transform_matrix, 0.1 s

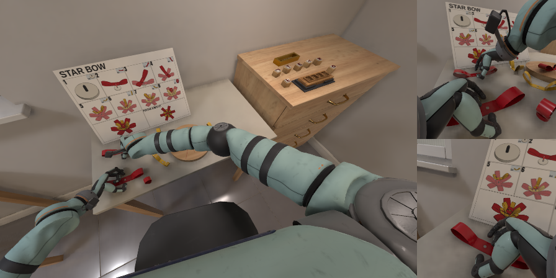R 485 268 7, -8 57 -82, 99 14 0, 25, tips 13 14 92, 13 65 92, 5 37 62. L 356 244 0, 15 -69 -71, -98 -21 0, 20, tips 14 -17 90, 14 -62 91, 5 -37 62. Base. Camera 130 -16 554, 52 -15 -84, -23 -97 3
right matrix: -0.118 0.990 -0.078 0.485 0.813 0.141 0.565 0.268 0.571 0.004 -0.821 0.007; gripper: 0.025; thumb: 0.013 0.014 0.092; index: 0.013 0.065 0.092; middle: 0.005 0.037 0.062
left matrix: 0.146 -0.978 0.147 0.356 -0.693 -0.207 -0.691 0.244 0.707 -0.001 -0.708 0.000; gripper: 0.020; thumb: 0.014 -0.017 0.090; index: 0.014 -0.062 0.091; middle: 0.005 -0.037 0.062
base: 0.000 0.000 0.000

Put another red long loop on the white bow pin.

right matrix: -0.103 0.992 -0.068 0.489 0.815 0.124 0.566 0.269 0.570 0.003 -0.822 0.004; gripper: 0.022; thumb: 0.013 0.016 0.091; index: 0.013 0.062 0.092; middle: 0.005 0.037 0.063
left matrix: 0.148 -0.978 0.146 0.356 -0.693 -0.208 -0.691 0.244 0.706 0.001 -0.708 -0.002; gripper: 0.021
